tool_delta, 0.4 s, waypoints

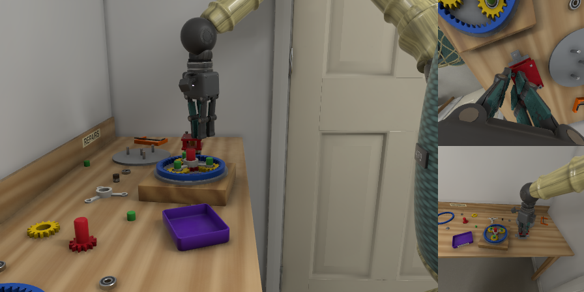R -42 202 939, 3 100 4, -72 -1 70, 12. Camera 295, 0 25 97, 100 0 0

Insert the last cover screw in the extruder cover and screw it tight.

R505489500505499588488
